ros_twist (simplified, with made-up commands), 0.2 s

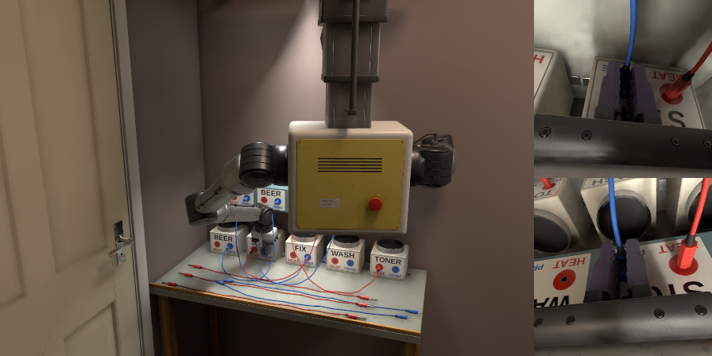R 487 -49 264, 12 -3 -99, 30 95 0, 11. L 552 250 57, 19 -6 -98, 30 95 0, 11. Base. Camera -1231 136 838, 96 6 -26, 6 -100 -1

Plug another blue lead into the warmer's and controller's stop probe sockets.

right_twist: {linear: {x: -0.003, y: 0.003, z: 0.000}, angular: {x: -0.02, y: 0.03, z: 0.01}}
right_gripper: {position: 0.026}
left_twist: {linear: {x: -0.005, y: 0.002, z: -0.002}, angular: {x: 0.00, y: 0.00, z: 0.00}}
left_gripper: {position: 0.026}
cmd_vel: {linear: {x: 0.001, y: -0.001}, angular: {z: 0.00}}
